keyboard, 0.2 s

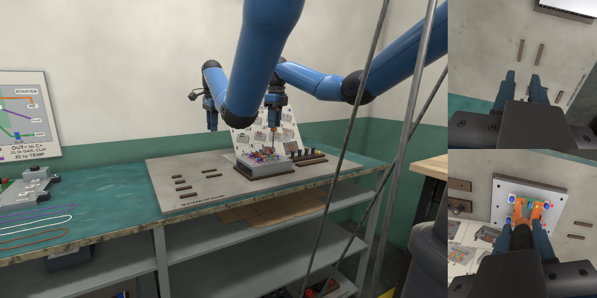R 207 158 893, 0 100 0, -69 0 -73, 30. L -49 169 892, -2 100 7, 43 7 -90, 24. Base. Camera 386, 0 28 96, 100 1 0

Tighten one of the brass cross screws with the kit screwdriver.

R> x10
